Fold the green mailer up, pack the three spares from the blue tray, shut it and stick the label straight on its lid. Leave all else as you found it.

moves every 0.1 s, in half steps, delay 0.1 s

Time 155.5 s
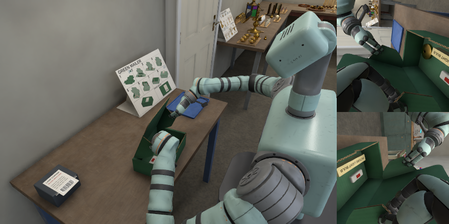C536 R503657458434573519462489408000t514524603i517533602m504533603e606629494 L485656414441573534460511409000t514477603i517468602m504468602e496654313

R533548486516500537500 L531552485516500537500
R531548490516498537500 L526554485516500537500
R526548493515498535500 L521554488515500535500i496521484
R521546493513500532500 L517550489515500531500
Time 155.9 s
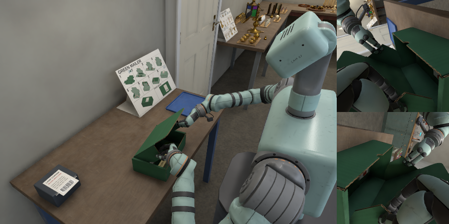C536 R509667456417550526465490407000t514524603i517533602m504534603e621641487 L490666411423549541458510410000t513477603i517468602m504467602e513665304

R516542496511500528500i496479484m501492494 L513546490513502527500
R511536496508500523500 L510540494509502525500
R506520499505500513500 L505524497506500515500
R503504501502500503500
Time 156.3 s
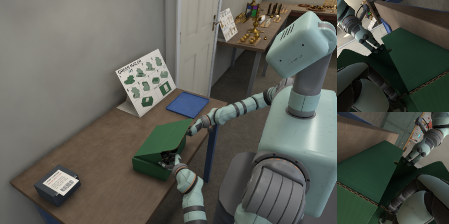C536 R512675455409530529467491406000t513524603i517533602m504534603e626643484 L492675410416530545456509411000t513477603i517468601m504467602e526670298

L501502497
hold
R501496497
Lt504471489i497517488m501506496
Lt501490498i499506497m500502499
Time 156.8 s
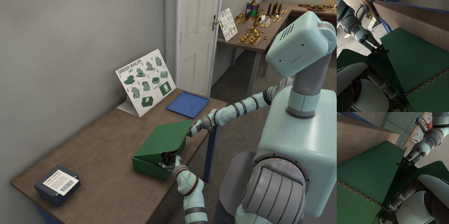C536 R512675456409530529467491406000t513524603i517533602m504534603e626642485 L492675410415529545456509411000t512477603i517468601m504467602e528671298

Lt500501500i500499500m500499500
Li500498501m500498500
Lt501500499i500498501m500498500
Lt501501499i500498501m500497500
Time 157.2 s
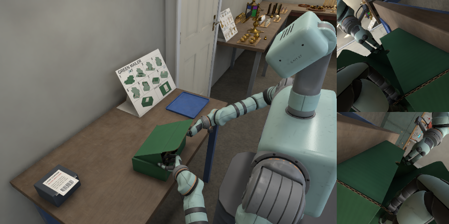C536 R512675456409530529467491406000t513524603i517533602m504534603e626643485 L492675410416529545456509411002t511480604i517467602m504466602e528671298

Lt501503500i501493502m499492501
Rt506535482m501490493 Lt502506501i501481503m499484502
Lt502505501i501480503
Lt501502501i500486501m500486502
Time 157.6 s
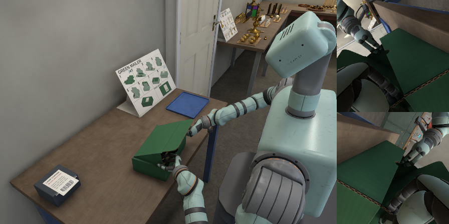C536 R512675456409530529467491406000t513524603i517533602m504534603e626643485 L492675410416529545456509411017t513485604i517456605m503454604e528671298

Lt500498500i500492500
Lt500495500i500496500
Lt500494500
Lt500495500m500499500
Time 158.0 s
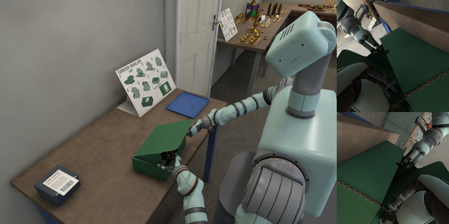C536 R512675456409530529467491406000t513524603i517533602m504534603e626643485 L492675410416529545456509411027t513483604i518444606m504444605e528671298

L505496497t500495500
L525488484t500495500
L542482468t500495500
L531484449t500495499
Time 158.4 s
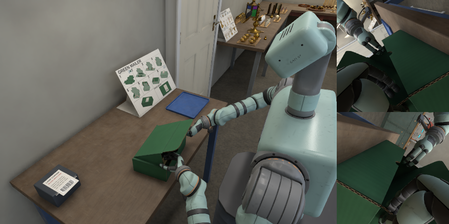C536 R512675456409530529467491406000t513524603i517533602m504534603e626643485 L496674407416529545456509411023t513480605i518444606m504443605e530671297

L506488433t500498500
L474492425501502497500t499500500
L450494431498504492500t500501500
L430490473497510481500t500501500
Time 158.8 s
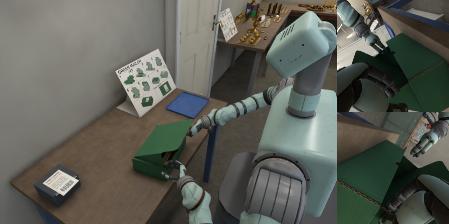C536 R512675456409530529467491406000t513524603i517533602m504534603e626643485 L495672393417531546455510411021t513477604i518444606m504443605e531666283

L413486516493516472500
L403484540492520465500
L404482546491522464500
L414482543492520465500
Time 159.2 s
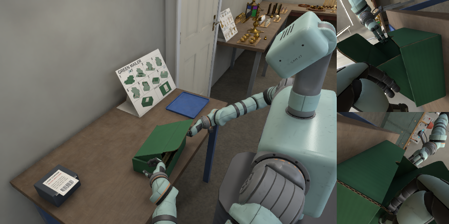C536 R512675456409530529467491406000t513524603i517533602m504534603e626643484 L476671398432550554446517417021t513478604i518444606m504443605e503647282

L424486540494516469500
L433496549495512475500
L447510569495508482500
L463524587496508489500
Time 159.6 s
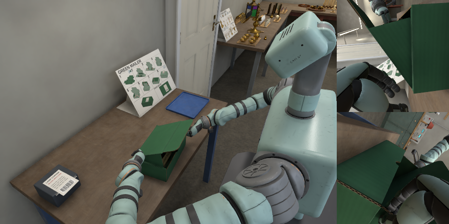C536 R512675456409530529467491406000t513524603i517533602m504534603e627643484 L460670408451565558442526422021t513478604i518444606m504443605e480618297

L477532595495506491500
L488532589496504493500
L500530578497504495500
L515528560
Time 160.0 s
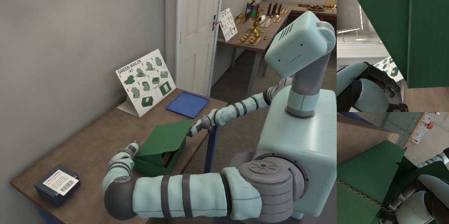C536 R512675456409530529467491406000t513524603i517533602m504534603e627643484 L455678428458569558441528424021t513478604i518444606m504443605e475611324

L531526540
L533518523
Rt507535482i496479483m501489492
hold
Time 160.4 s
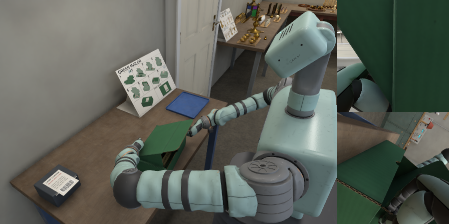C536 R512675456409530529467491406000t513524603i517533602m504534603e627643484 L460683436458570558441528424021t513478604i518444606m504443605e477616334

hold
L503498498
Rt505529488i497483488m501492494
Rt502510498i499494497m500497499
Rt500499500i500501500m500501500
Rt500499500m500501500
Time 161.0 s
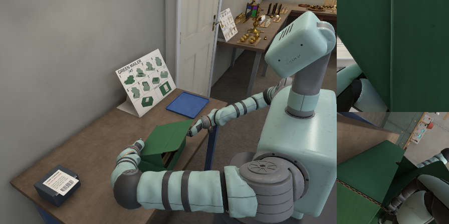C536 R512675456409530529467491406000t513523604i517534602m504535603e627643484 L460683436458570558441528424021t513478604i518444606m504443605e477617334

Rt500499499i500502500m500502499
Rt501499499i500503501m500503500
Rt501497500i501510502m500508501
Rt500493500i502525501m499514501
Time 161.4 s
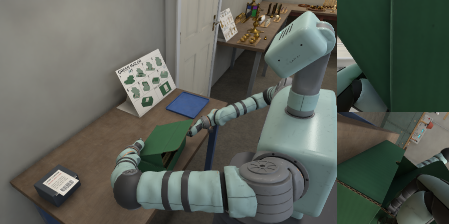C536 R512675456409530529467491406003t513520603i517534602m504537603e627643484 L460683436458570558441528424021t513478604i518444606m504443605e477617334

Rt500494501i501524501m499515502
Rt500498501i500515501m499513502
Rt500503501
Rt500505500i500500501 L501498497502500499500
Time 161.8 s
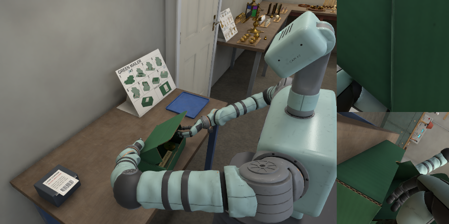C536 R512675456409530529467491406028t513514604i518557604m503554605e626643485 L460683436459570558441528424021t513478604i518444606m504443605e477617334

R505494497t500505500
R527488492t500505500m500501500 Lt500501500
R551482490
R558482509 L503496498
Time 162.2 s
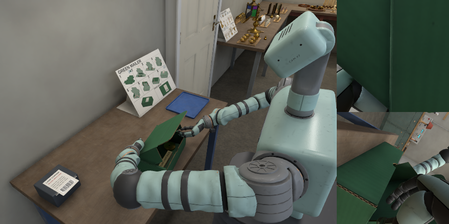C536 R516674455409530529467491406023t513520604i518557605m503556605e629642484 L460683436459570559441528425022t513478604i518444606m504443605e477617334

R552486535499500498500e513400548
R540484556495502491500e493380554
R528478562489504481500
R515468540483506469500
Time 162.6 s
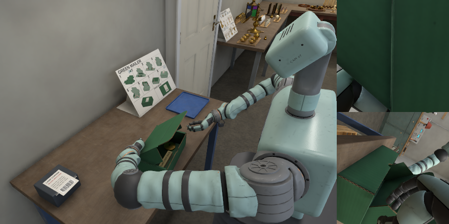C536 R526671464411535529466490407022t513522604i518557605m503557605e634624491 L460683436459570559441528425022t513479604i518444606m504443605e477617334

R507458512478506457500
R503456496476506454500 Lt500499500
R500466496482504464500e458416514
R499478494486502476500e451422511 Le501502502
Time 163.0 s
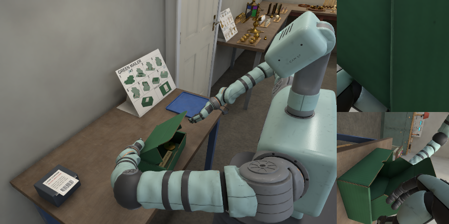C536 R528664467428564525458487410022t513522604i518557605m503557605e630603496 L460683436459570559441528425022t513478604i518444606m504443605e477617334

R498480497489502481500e453428506 Le501502502
R500478496489502481500e454430500
R499480494488502479500
R499482494490502478500
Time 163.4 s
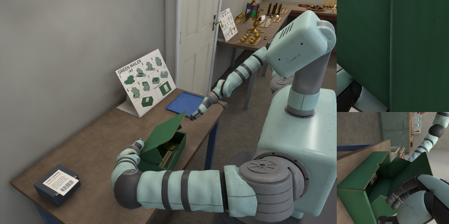C536 R528661467438576520454486412022t513522604i518557605m503557605e621587497 L460683436459570559441528425021t513478604i518444606m504443605e477617334

R500482496490504478500
R501476497488504475500e446428482
R499472498486504471500e454436480
R499472498485504469500e469462485
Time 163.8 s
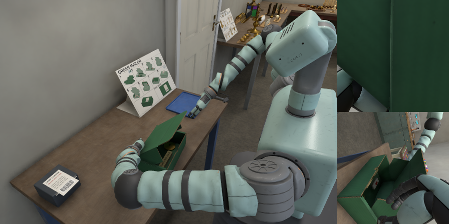C536 R529657467453587514449486415022t513522604i518557605m503557605e611572495 L460683436459570559441528425021t513478604i518444606m504443605e477617334

R501474497485506469500e481472490 Lt500501500
R503472494483506466500e476474490
R510462472476508452500e462468485
R515454448469510440500e449458478
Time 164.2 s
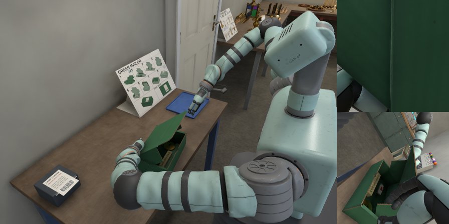C536 R529651465477597503443489419022t513522604i518557605m503557605e606564492 L460683436459570559441528425022t513478604i518444606m504443605e477617334

R520454429466510434500e443464476
R517458415468510438500e446482484 Lt500499500
R500472409475508450500e441502492
R481484408480506463500e432520497
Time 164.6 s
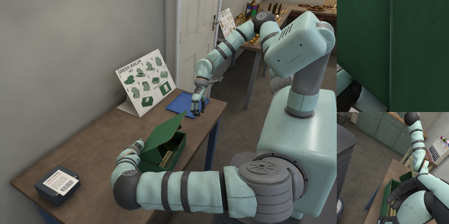C536 R534643449522596480434499425022t513522604i518557605m503557605e596557488 L460683436459570559441528425022t513478604i518444606m504443605e477617334

R465496408484504475500e420526492
R450504406489504483500e410518479
R445506405490504487500e407518469
R451506413490504487500
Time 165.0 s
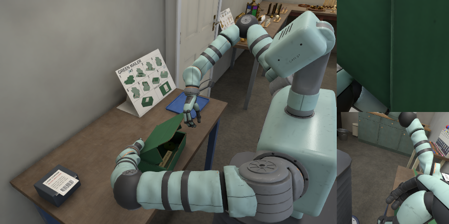C536 R526642429539587471433505426022t513522604i518557605m503557605e579560484 L460683436459570559441528425021t513478604i518444606m504443605e477617334

R473502447
Lt500501500
R502498499
hold
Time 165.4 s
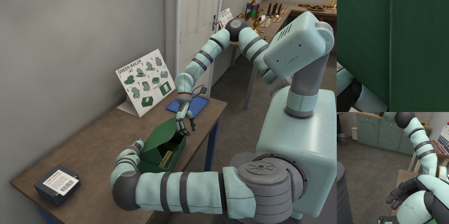C536 R520643419543584467432506427022t513522604i518557605m503557605e568562479 L460683436459570559441529425022t513478604i518444606m504443605e477618334

hold
R501498497500500500500
R500498500 Lt500499500
hold
